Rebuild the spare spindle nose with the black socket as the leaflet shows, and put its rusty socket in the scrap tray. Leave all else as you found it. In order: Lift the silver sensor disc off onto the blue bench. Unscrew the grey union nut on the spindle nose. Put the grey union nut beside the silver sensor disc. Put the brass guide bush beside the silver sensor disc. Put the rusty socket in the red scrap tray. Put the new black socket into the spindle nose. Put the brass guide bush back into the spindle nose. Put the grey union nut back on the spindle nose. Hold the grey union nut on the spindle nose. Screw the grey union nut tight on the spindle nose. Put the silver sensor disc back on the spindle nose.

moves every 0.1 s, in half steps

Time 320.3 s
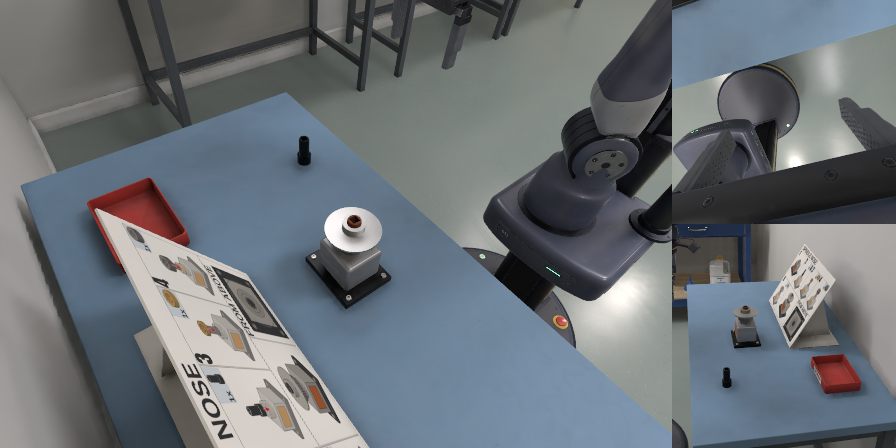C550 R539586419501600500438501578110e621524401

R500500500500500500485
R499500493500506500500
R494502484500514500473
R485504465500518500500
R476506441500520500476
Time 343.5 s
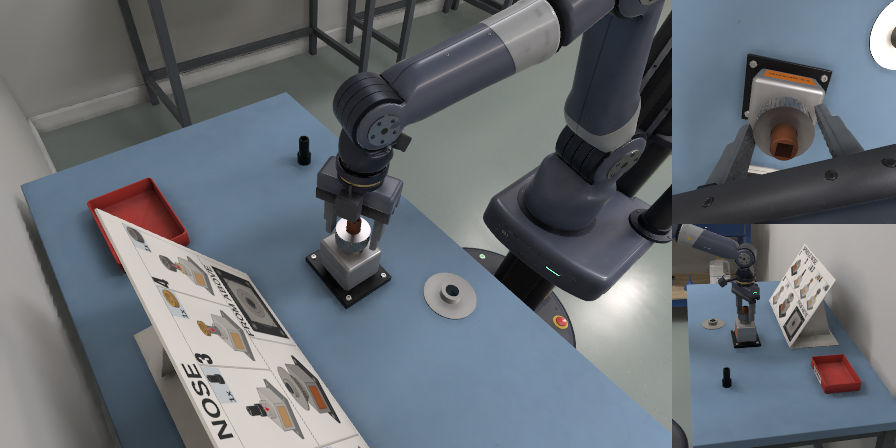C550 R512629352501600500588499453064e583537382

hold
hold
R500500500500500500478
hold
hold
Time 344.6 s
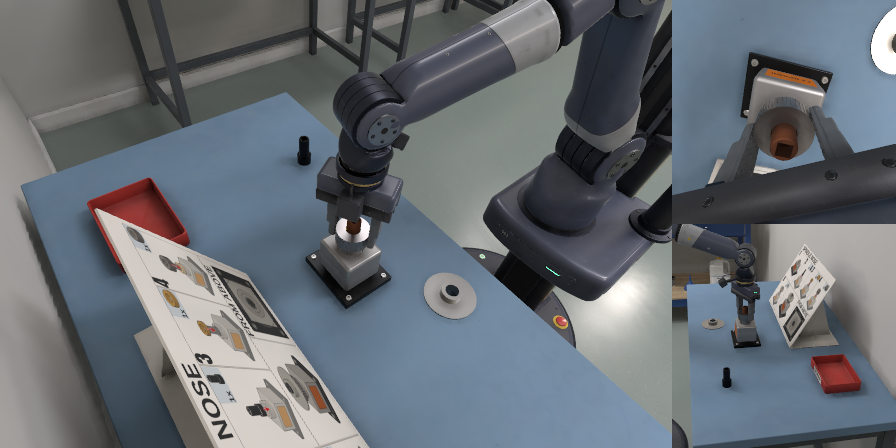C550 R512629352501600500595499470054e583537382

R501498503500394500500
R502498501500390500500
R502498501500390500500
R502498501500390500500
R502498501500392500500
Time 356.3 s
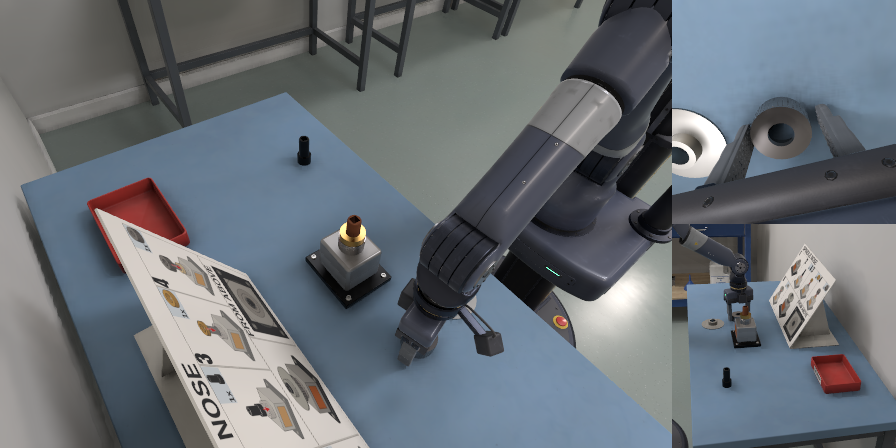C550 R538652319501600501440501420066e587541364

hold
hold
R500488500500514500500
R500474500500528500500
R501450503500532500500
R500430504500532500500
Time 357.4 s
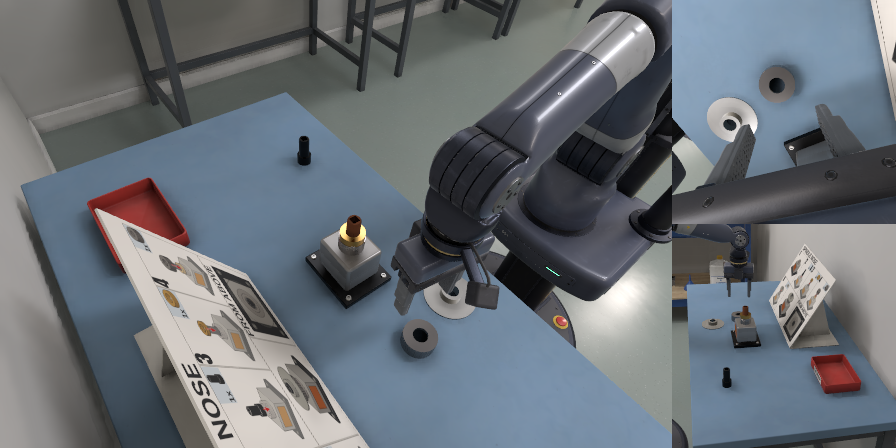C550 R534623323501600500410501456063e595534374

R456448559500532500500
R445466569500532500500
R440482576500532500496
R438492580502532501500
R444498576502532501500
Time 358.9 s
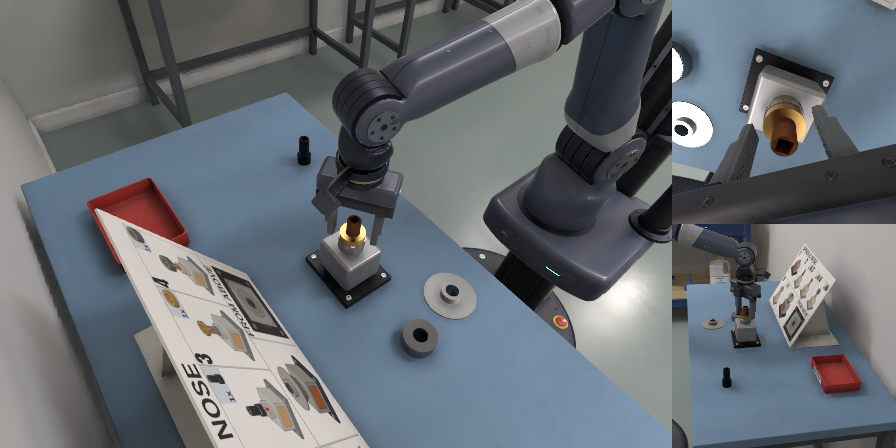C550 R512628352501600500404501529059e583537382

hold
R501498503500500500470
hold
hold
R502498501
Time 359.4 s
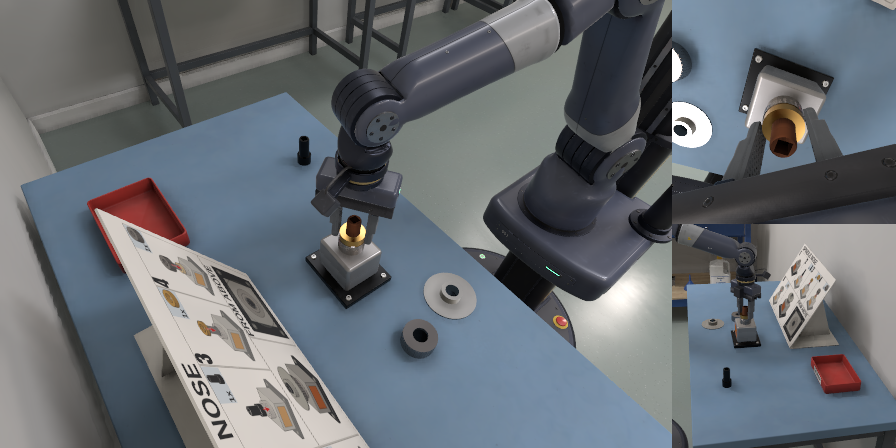C550 R512628352501600500404501529041e583537382

hold
hold
hold
hold
R502486501
R502472501
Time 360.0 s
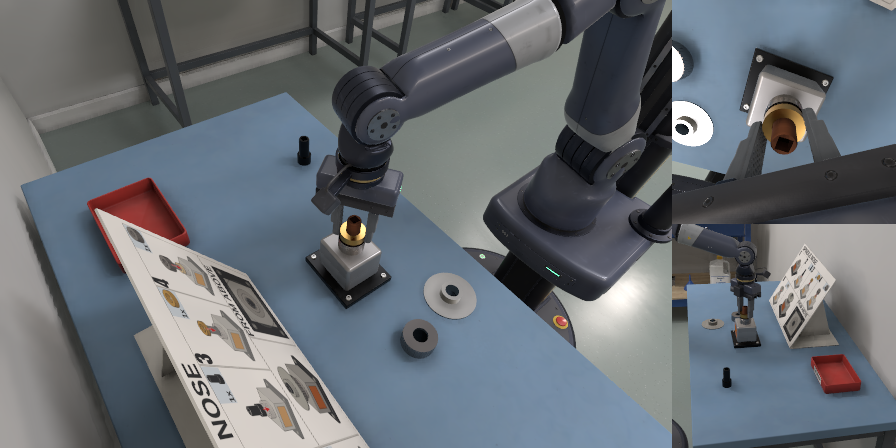C550 R512627352501600500404501529040e584537382

R502456501
R501446503
R505450504
R512458508
R529474518
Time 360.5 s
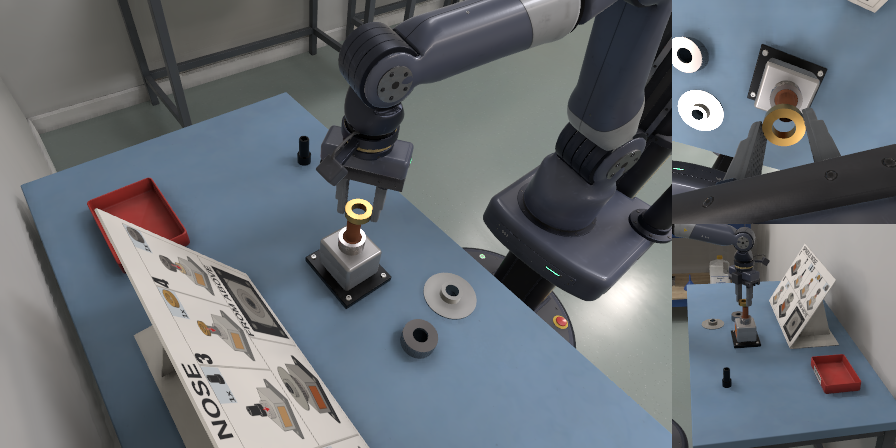C550 R513615353501600500404501529040e588534384

R550488529
R572502541
R584516547
R579536544
R566554538
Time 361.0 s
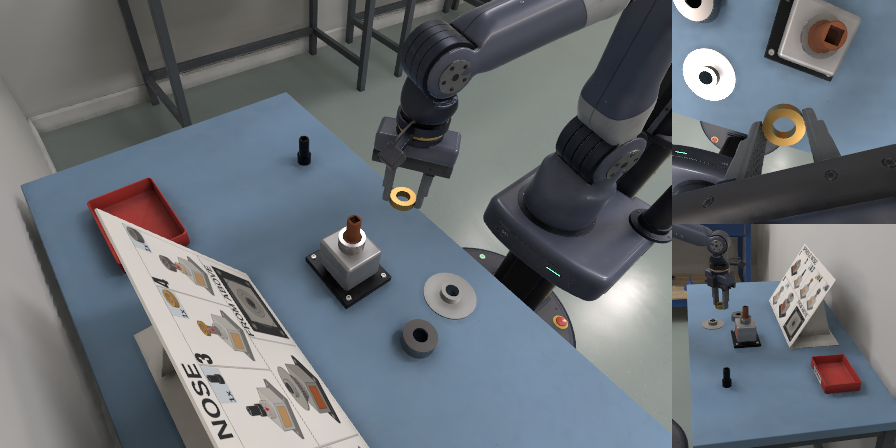C550 R532620363501600500404501529040e603528391

R549574528
R538592522
R525600513
R514598508
R503576503
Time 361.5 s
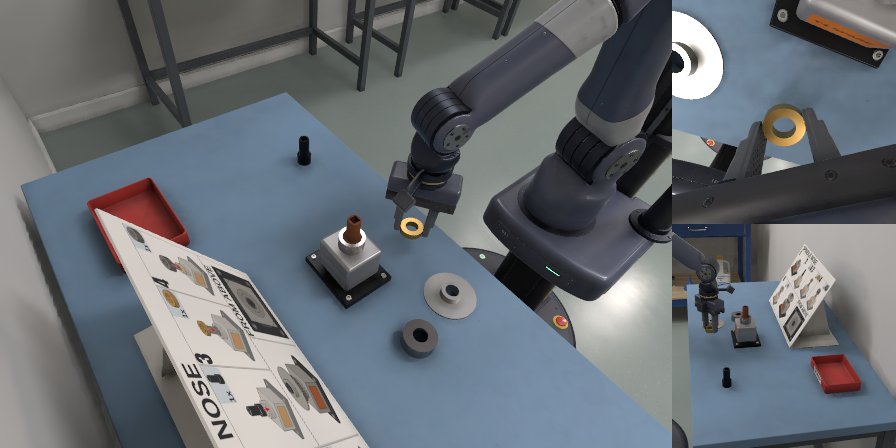C550 R540645368502600500404501529040e599529390

R501558503
R500538500
R500524500499500502512
R500510500
hold
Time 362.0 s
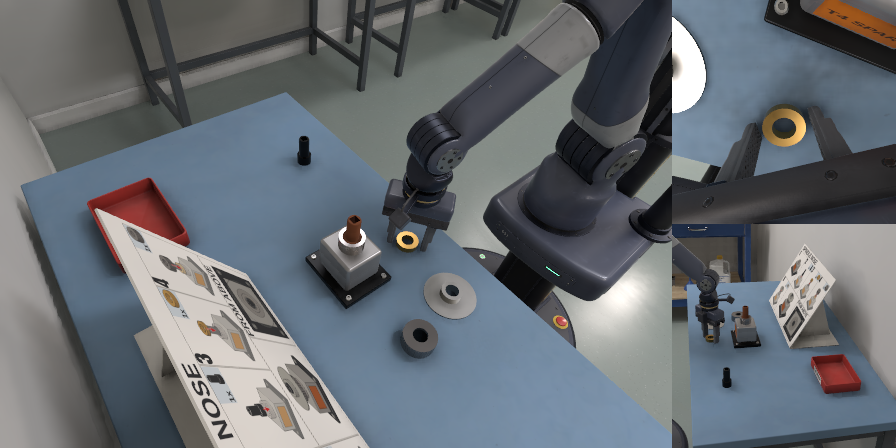C550 R540653368501600500404501529052e593531388

hold
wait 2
R500490500492512503500
R499476497484522506500
R499452497481526509500
R498432495481526509500
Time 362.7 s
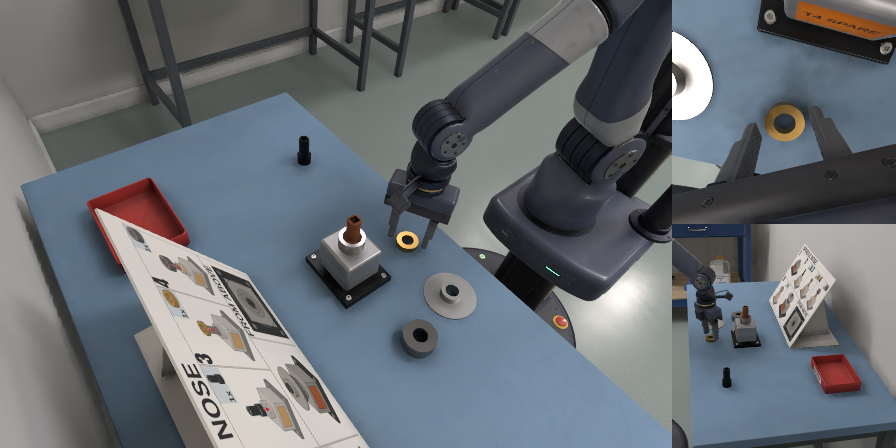C550 R539647367496600491409500541052e599529391

R493414492481526509500
R484404491482526510500
R473404486482526511500
R463412479484526512500
R450428471484526512500
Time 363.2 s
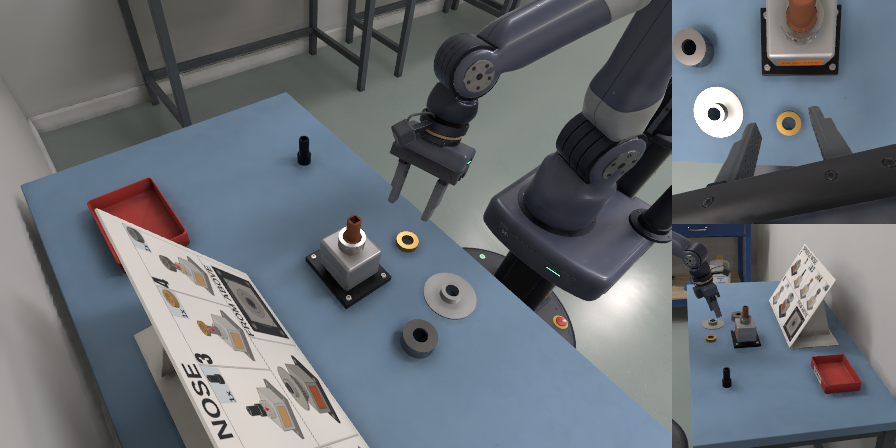C550 R534623363482596477422500562052e615525397

R439444464485526513497
R426462460485526515500
R422476458486524516500
R430492464486524516500
R445502471486526518497
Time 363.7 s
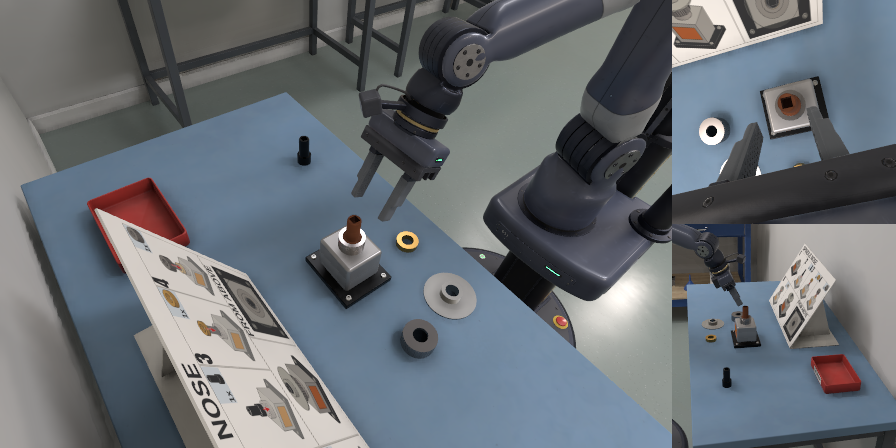C550 R515614353464589471439500579049e609526395

R465516484487526518500
R483526494489526519500
R491538500492526518500
R497542503493522516500
R499538502495514511500
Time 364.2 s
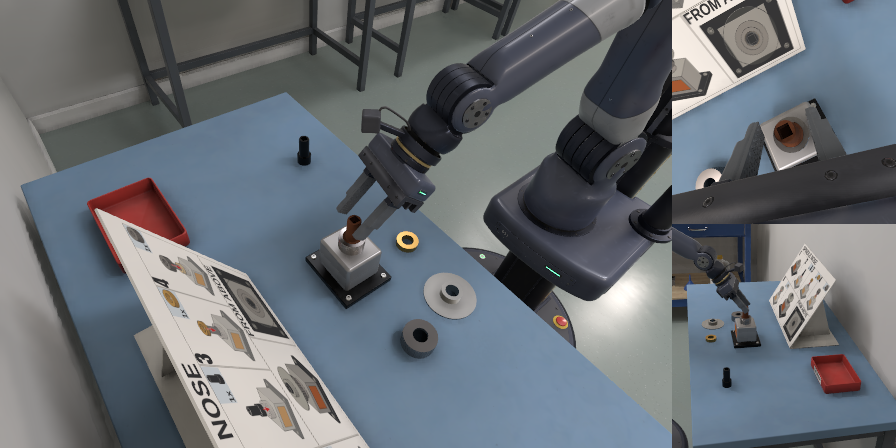C550 R510622351444578475459500591046e607527392

R501526503
R502514501
hold
hold
R499498502500500500467
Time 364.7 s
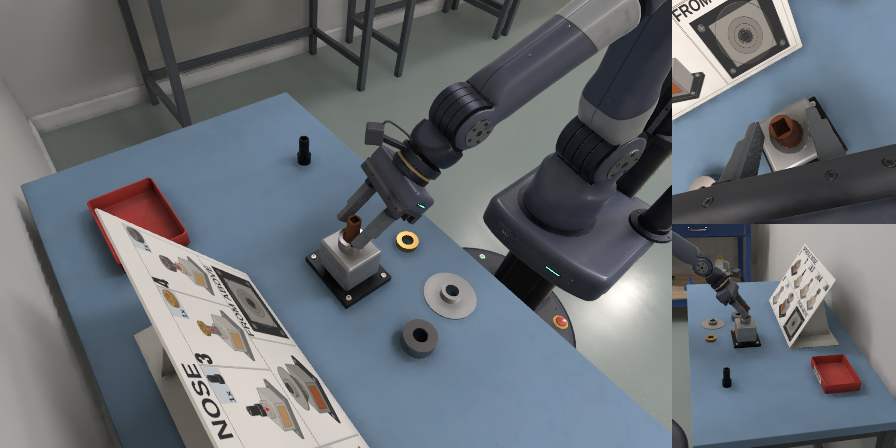C550 R510626351441577475461500592046e605527391

hold
hold
hold
hold
hold
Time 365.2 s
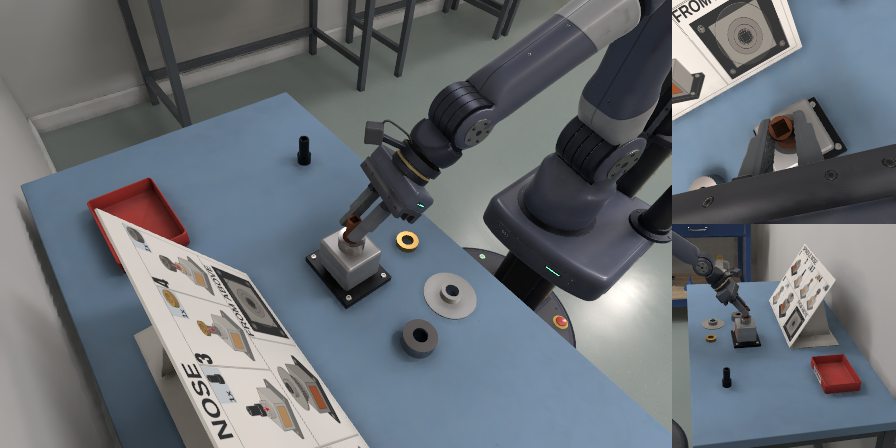C550 R510625351441577475461500592022e605527391

hold
hold
R502488501
R502476501
R500460500
R497454501
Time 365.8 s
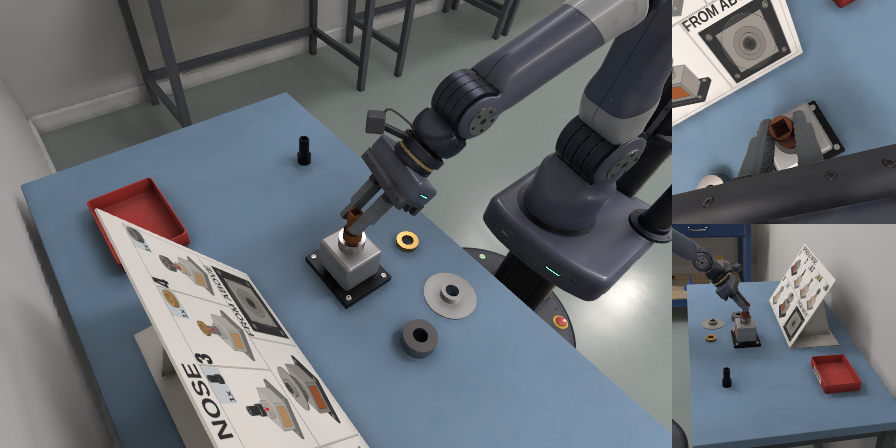C550 R509620351441577475461500592022e608526392

R487460505
R471472507500502500500
R445486510500504500500
R423494516500506500500
R404498518500506500500
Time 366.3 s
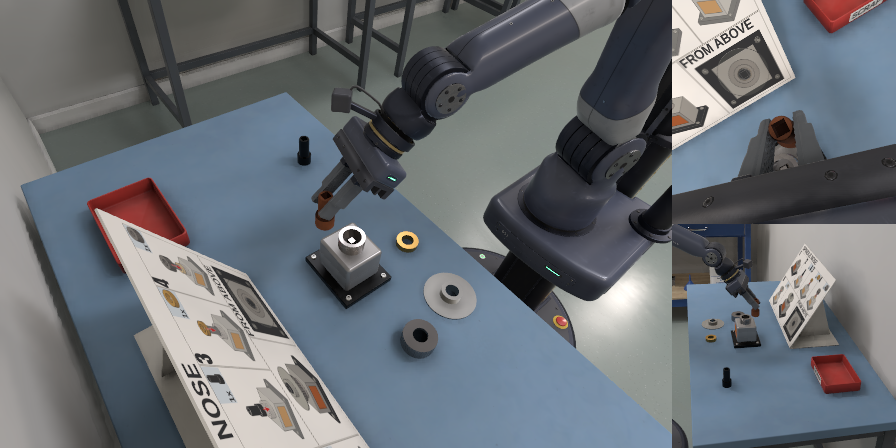C550 R496615353441578477464500593022e602528392

R397496519499506502500
R393496522499506502500
R396498521499506502500
R394498520499506502500
R394496520501506503500
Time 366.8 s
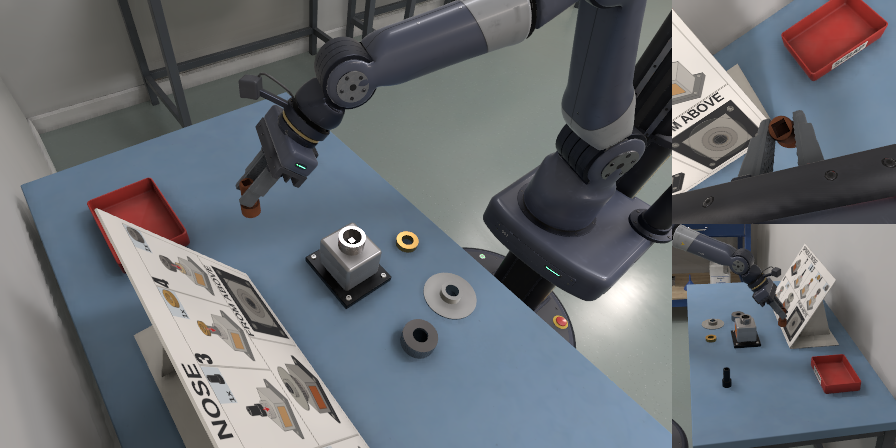C550 R467615358440577480469501595022e581537389

R397496519501506503500
R394496520500508500500
R397498519500506500500
R399500520499506502500
R399508520499506502500
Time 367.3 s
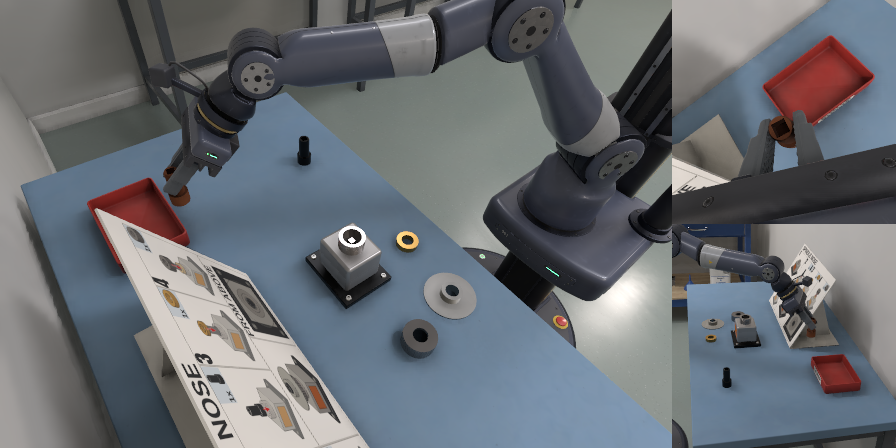C550 R438616363439578484475500597022e559555388

R407518517499506502500
R428528514500506504500
R448538509500506504500
R472544505499506502500
R488552503500506500500
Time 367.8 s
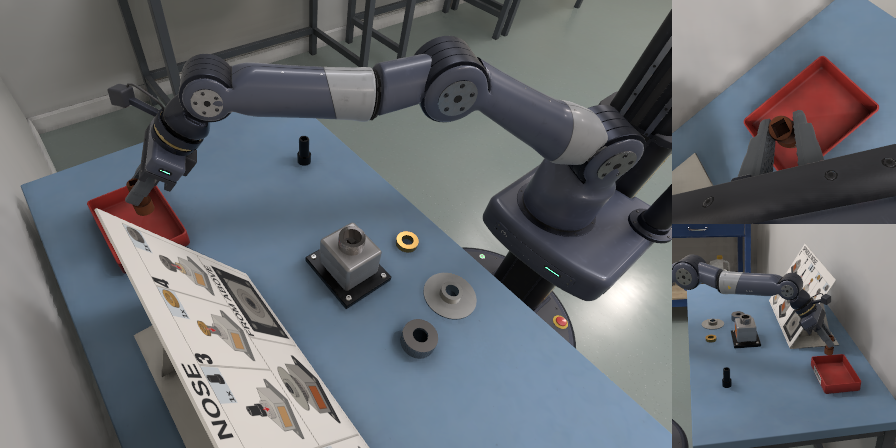C550 R423627366438578487480500598022e543579387

R497542501499506502500
R502528501499506502500
R504510502
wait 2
R503496499
hold
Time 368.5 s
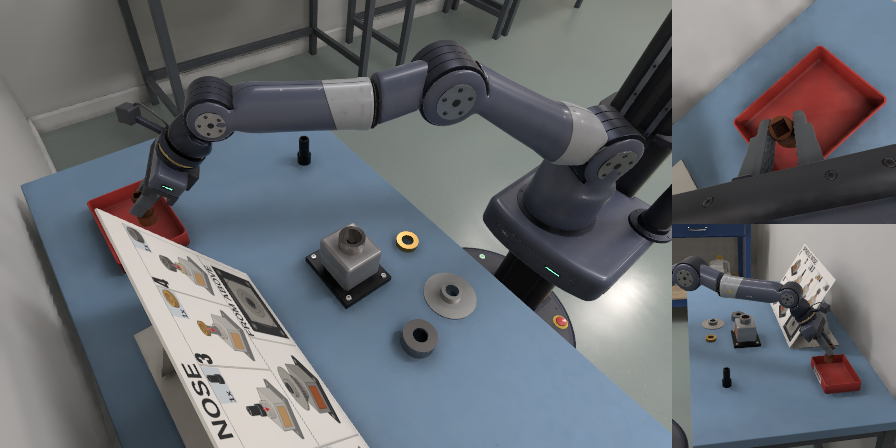C550 R422633366437577489483500599022e543580386

hold
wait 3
R503508499
R503520499
R502534501
R504540502
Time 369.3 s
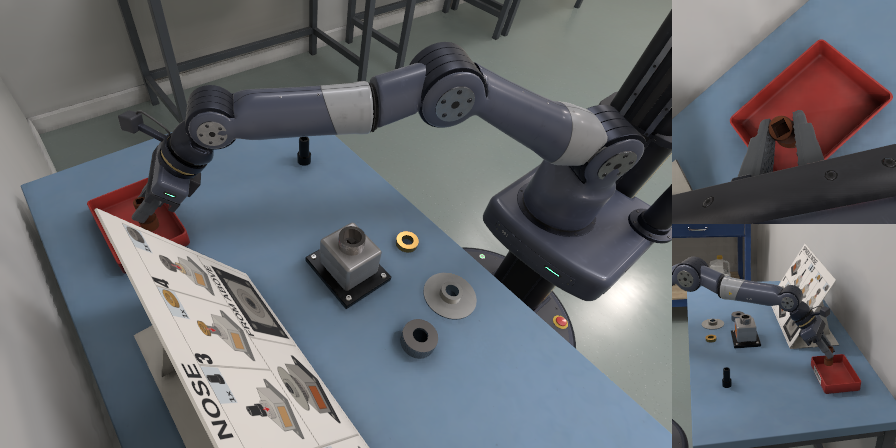C550 R422637366437577489483500599022e542581386

R504534502
R502520501500500500514
R502510501
hold
hold
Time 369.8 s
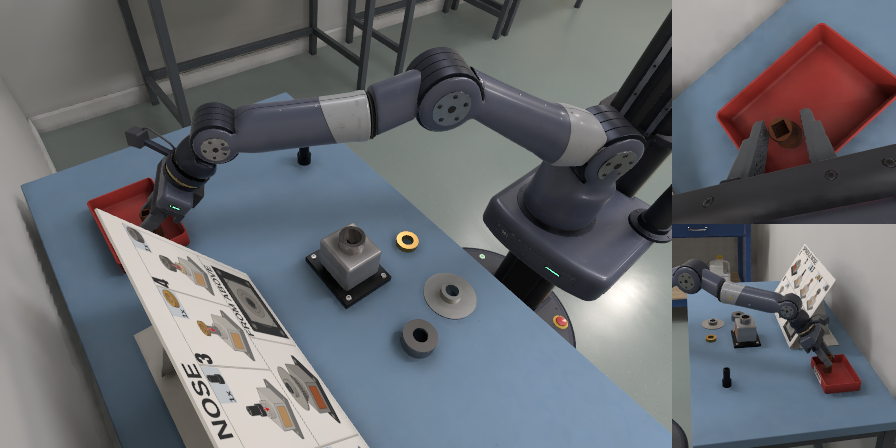C550 R422643366437577489483500599036e542583386

hold
hold
R502486501
R502474501
R504460502
R505454502
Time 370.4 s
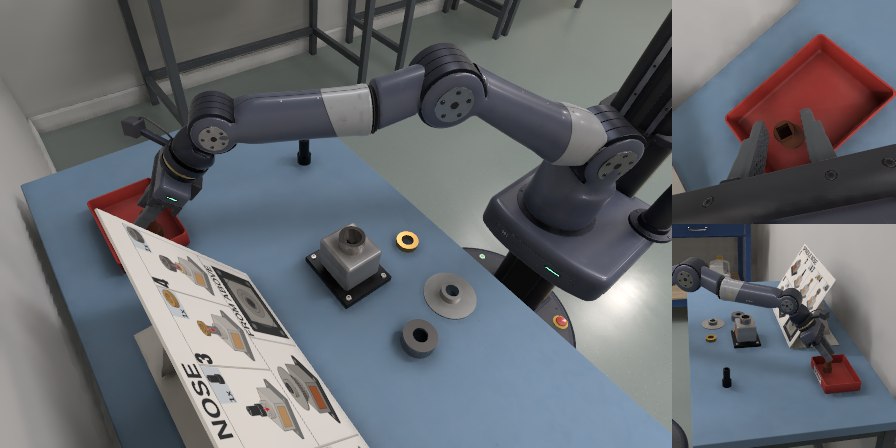C550 R423637366437577489483500599036e542581386

R513454510
R526462520500500500503
R547470537501496494500
R567478552503492488505
R579486564503488484500
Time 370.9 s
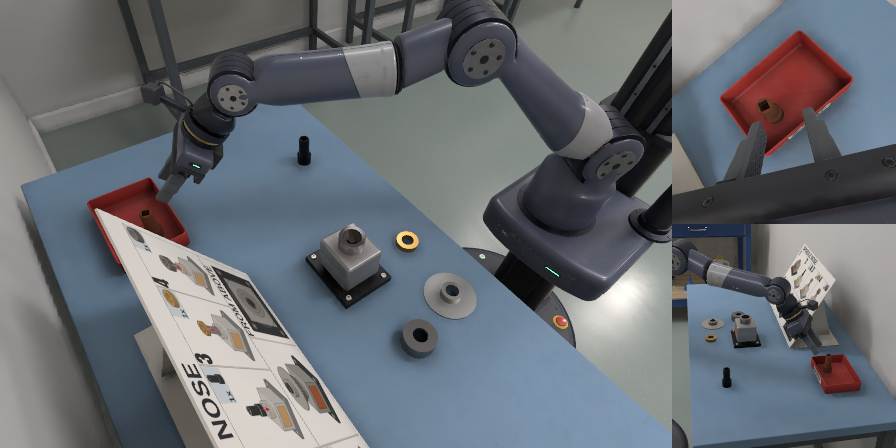C550 R434629375442581488479500598041e549566391

R582496566505486480500
R585500569505486478500
R586502567505486478505
R587502570508486477500
R587502570508486477500
